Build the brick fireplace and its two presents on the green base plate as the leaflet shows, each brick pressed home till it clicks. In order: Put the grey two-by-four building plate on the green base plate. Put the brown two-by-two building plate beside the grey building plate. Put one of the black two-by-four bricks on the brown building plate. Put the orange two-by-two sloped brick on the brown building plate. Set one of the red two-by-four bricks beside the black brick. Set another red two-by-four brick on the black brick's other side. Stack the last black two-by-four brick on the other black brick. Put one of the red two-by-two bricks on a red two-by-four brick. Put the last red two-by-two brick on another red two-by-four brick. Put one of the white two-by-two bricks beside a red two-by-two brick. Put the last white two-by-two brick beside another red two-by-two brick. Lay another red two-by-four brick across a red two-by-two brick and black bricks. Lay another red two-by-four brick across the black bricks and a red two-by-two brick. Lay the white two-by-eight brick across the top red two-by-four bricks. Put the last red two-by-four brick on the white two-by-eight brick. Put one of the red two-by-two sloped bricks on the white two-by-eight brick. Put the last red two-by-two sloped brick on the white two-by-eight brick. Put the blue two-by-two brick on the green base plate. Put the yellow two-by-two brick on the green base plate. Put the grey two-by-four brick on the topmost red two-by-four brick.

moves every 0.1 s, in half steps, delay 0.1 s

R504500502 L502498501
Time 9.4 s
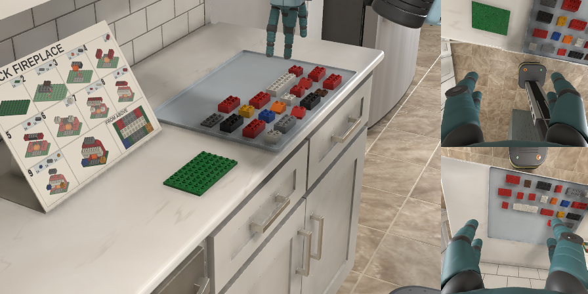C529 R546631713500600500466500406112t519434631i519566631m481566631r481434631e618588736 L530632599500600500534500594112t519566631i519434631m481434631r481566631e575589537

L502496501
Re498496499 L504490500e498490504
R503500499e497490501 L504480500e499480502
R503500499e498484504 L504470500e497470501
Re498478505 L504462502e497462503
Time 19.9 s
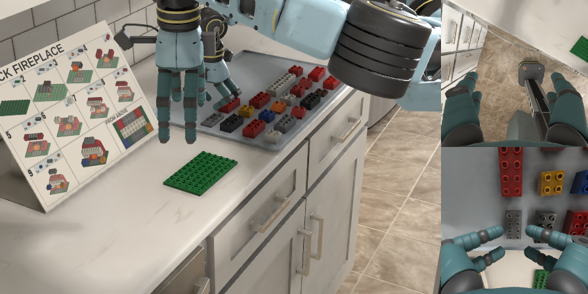C529 R489695650500600500586500450027t519478609i519522609m481522609r481478609e555603664 L483616481500600500508500600112t519566631i519434631m481434631r481566631e541573433

hold
R503502499
hold
hold
R503510499
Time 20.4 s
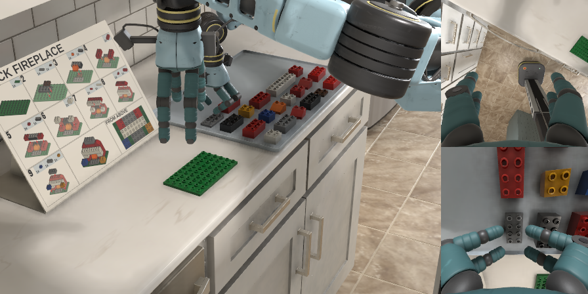C529 R489698650500600500586500450027t519478609i519522609m481522609r481478609e555604664 L483615481500600500508500600112t519566631i519434631m481434631r481566631e541573433

R502522501
R500532500
R500534500
R501530498
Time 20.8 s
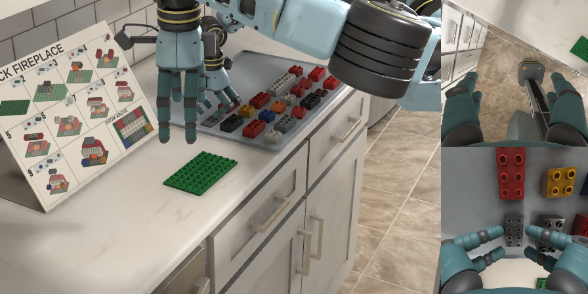C529 R489701650500600500586500450027t519478609i519522609m481522609r481478609e554605663 L483615481500600500508500600112t519566631i519434631m481434631r481566631e541573433

R503524499
R503514499
R503508499
hold
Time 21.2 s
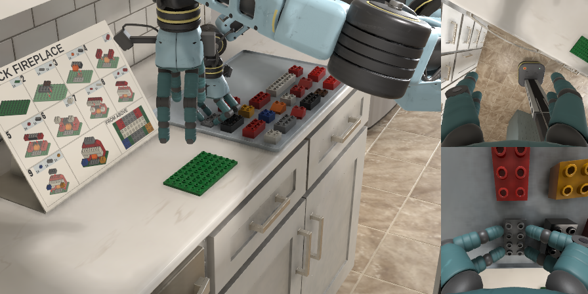C529 R489706650500600500586500450027t519478609i519522609m481522609r481478609e552608662 L483616481500600500508500600112t519566631i519434631m481434631r481566631e541573433

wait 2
Rt500505500i500495500m500495500r500505500
R503500499
Rt500499500i500499500m500499500r500501500
Rt500500499i500498498m500498498r500502498
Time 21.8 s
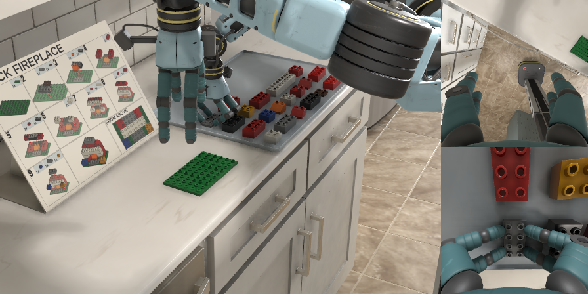C529 R489706650500600500586500450023t519481609i519520609m481520609r481480609e552608661 L483615481500600500508500600112t519566631i519434631m481434631r481566631e541573433

Rt500501498i500496497m500497497r500504497
Ri500497498
Rr500503498
hold
Rt500502500i500497499m500498500r500503499
Ri500497499m500497500
Rt500502500i500497499m500497499r500504499
Ri500496499
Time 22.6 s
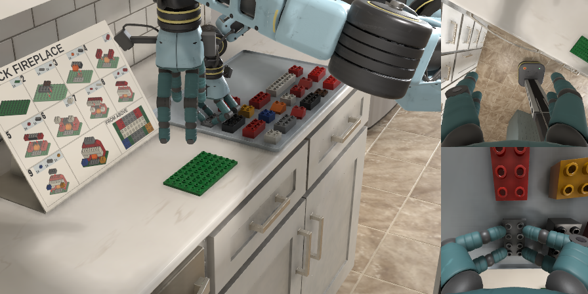C529 R489706650500600500586500450020t519482608i519518608m481518608r481481608e552608661 L483615481500600500508500600112t519566631i519434631m481434631r481566631e541573433

R502500501
R502498501
R502496501
R502486501
R503474497
R504460482t500502499
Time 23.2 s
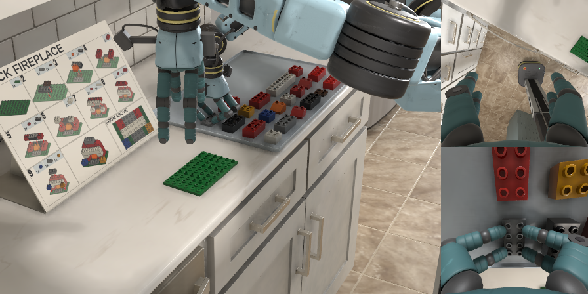C529 R489704650500600500586500450020t519482608i519518608m481518608r481482608e552607662 L483616481500600500508500600112t519566631i519434631m481434631r481566631e541573433

R504452460
R505452425
R507460391
R507472365
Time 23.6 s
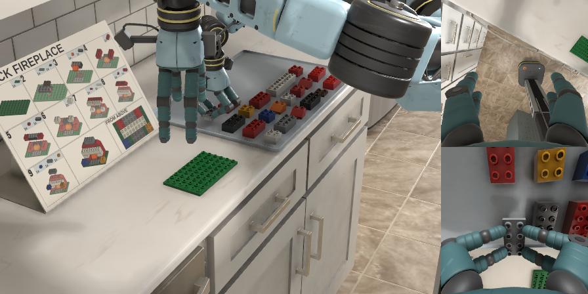C529 R489697642500600500586500450020t519482608i519518608m481518608r481482608e554604663 L483615481500600500508500600112t519566631i519434631m481434631r481566631e541573433

R508482353
R508490348e446504459
R509494346e439506449
R509498351e435512439
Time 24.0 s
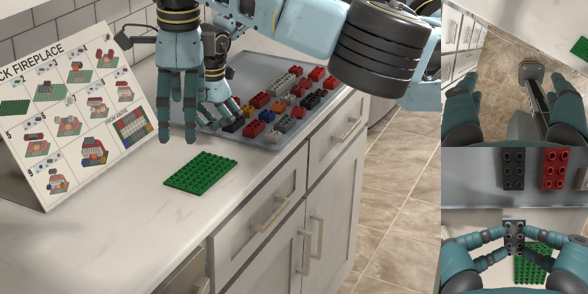C529 R490694614500600501586501450020t519482608i519518608m481518608r481482608e544605657 L483616481500600500508500600112t519566631i519434631m481434631r481566631e541573433

R511504356498500499500e438516433
R509508371
R508514388
R506522413
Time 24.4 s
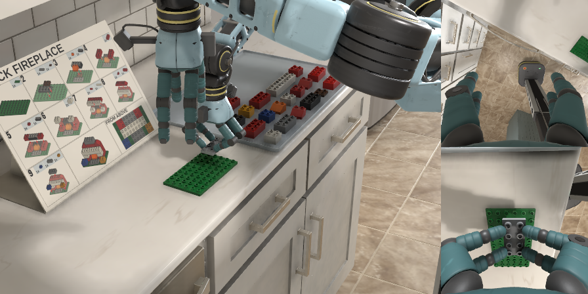C529 R491695593500600501586500449020t519482608i519518608m481518608r481482608e537607648 L483616481500600500508500600112t519566631i519434631m481434631r481566631e541573433

R506526437
R505528463
R503522484
R502514496
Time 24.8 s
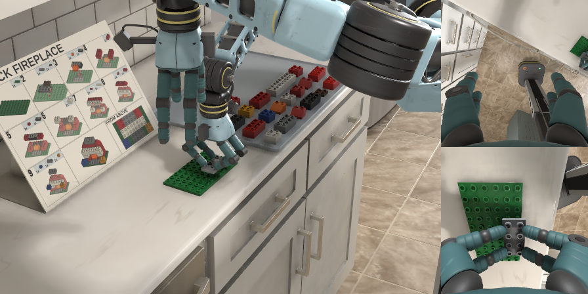C529 R492699583500600500586500450020t519482608i519518608m481518608r481482608e531610640 L483616481500600500508500600112t519566631i519434631m481434631r481566631e541573433

R502506501
hold
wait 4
R503500503
hold
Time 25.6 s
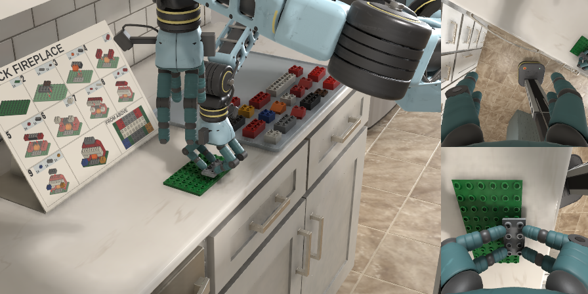C529 R492701582500600500586500450020t519482608i519518608m481518608r481482608e531612639 L483616481500600500508500600112t519566631i519434631m481434631r481566631e542573433

hold
hold
R498506504500502500500
R495512507
R497514507
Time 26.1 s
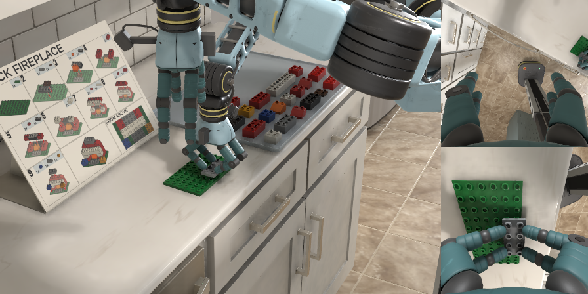C529 R492701583500600500586500449020t519482608i519518608m481518608r481482608e531612639 L483616481500600500508500600112t519566631i519434631m481434631r481566631e542573433

R500510504
hold
hold
hold
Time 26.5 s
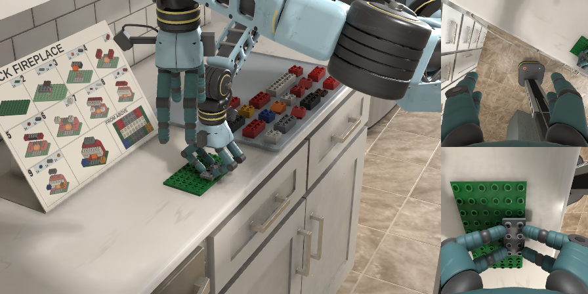C529 R491703584500600500586500449020t519482608i519518608m481518608r481482608e531613638 L483616481500600500508500600112t519566631i519434631m481434631r481566631e542573433

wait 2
R501500498501502503500
Ri500496498m500497500
R501504498
R503506499
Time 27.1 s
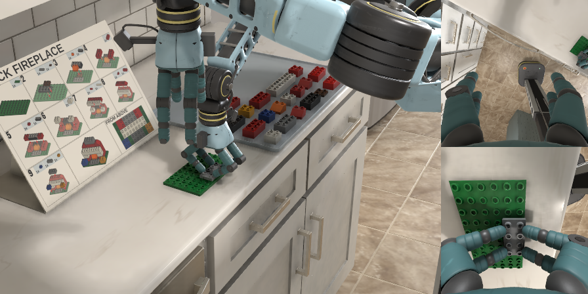C529 R491703583499600500586501448020t519482608i519518608m481518608r481482608e531613638 L483616481500600500508500600112t519566631i519434631m481434631r481566631e542573433

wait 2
R505502498
hold
R501502498
R497502501
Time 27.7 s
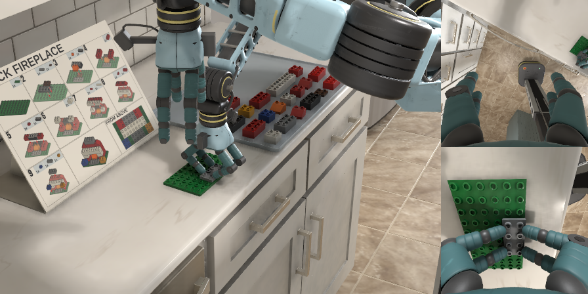C529 R491704583499600500585501448020t519481608i519518609m481518608r481482608e531613638 L483616481500600500508500600112t519566631i519434631m481434631r481566631e541573433

R498502505
R501502507
R504504506
R505508502
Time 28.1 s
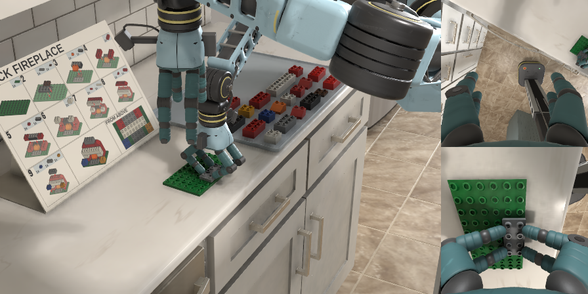C529 R490704583499600500586501448020t519481608i519518609m481518608r481482608e531613638 L483616481500600500508500600112t519566631i519434631m481434631r481566631e541573433

R504522500
R504534502
R504534502
Ri500497499m500497499
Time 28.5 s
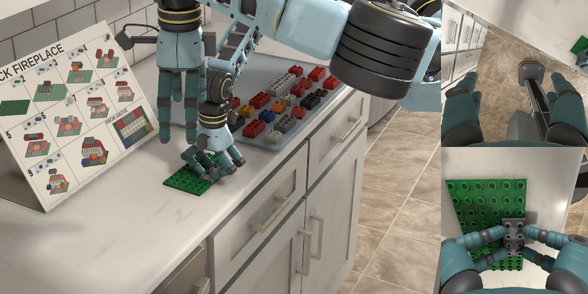C529 R491705583499600500585501448020t519481608i519517608m481517607r481481608e531614637 L483615481500600500508500600112t519566631i519434631m481434631r481566631e541573433

R504514502
R504504502
R504502502
R504502502
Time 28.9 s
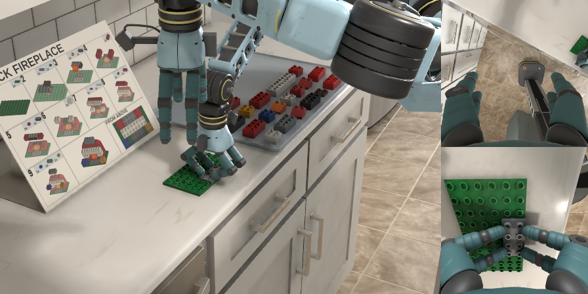C529 R491705583499600501586501448020t519481607i519518607m481518607r481481607e531614637 L483616481500600500508500600112t519566631i519434631m481434631r481566631e541573434

R504502502
hold
hold
hold
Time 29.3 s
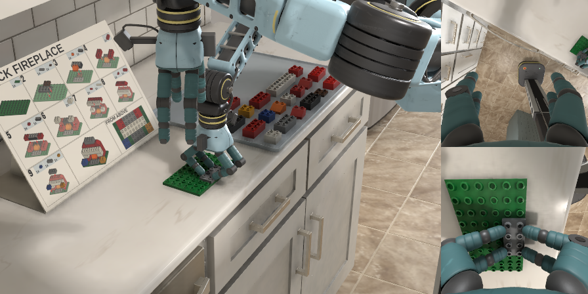C529 R491705583499600500586501448020t519481608i519518608m481518608r481481608e531614637 L483616481500600500508500600112t519566631i519434631m481434631r481566631e541573433

R502500501
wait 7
Ri500498499m500497499r500503499
Rt500501500i500499500m500499500r500501500
Rt500499500i500501500m500501500r500499500
R502500501t500498500i500502500m500502500r500498500
hold
hold
R504498502r500499500
R504494502
R504490502
R504482502i500501500m500501500r500499500
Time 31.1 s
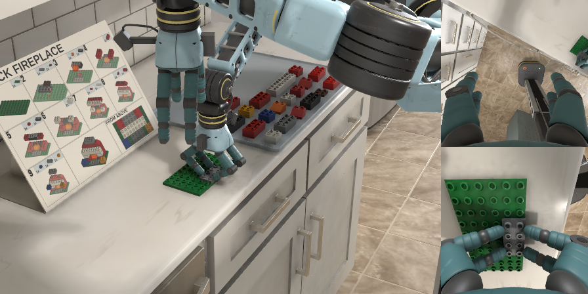C529 R491705583499600500585501448024t519479608i519520608m481520608r481480608e531614638 L483616481500600500508500600112t519566631i519434631m481434631r481566631e542573433

R507470505t500499501i500502501m500502501
R515454520r500499501
R530442542497498501500
R550442575495498502500
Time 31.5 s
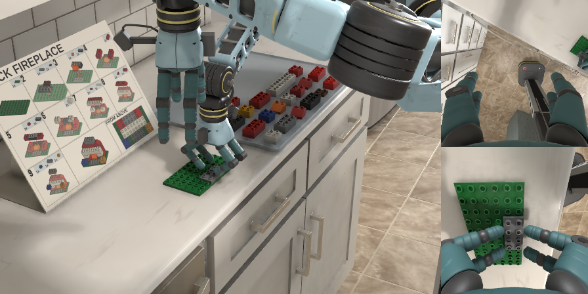C529 R491700584499600500585501448026t519479609i519521609m481521609r481479608e532611640 L483616481500600500508500600112t519566631i519434631m481434631r481566631e542573433

R568448602492498503500
R582460622489498504500
R587470628489498504500
R590480632489498504500
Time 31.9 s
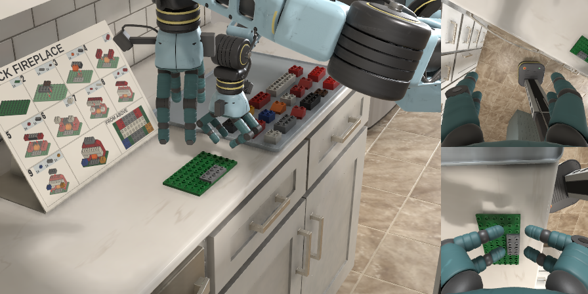C529 R501691599496600496586501449027t519479609i519521609m481521609r481478609e545605657 L483616481501600500508500600112t519566631i519434631m481434631r481566631e542573433

R591486630487498505500
R591490630487498505500
R590492632486498507500
R590494632486496507500
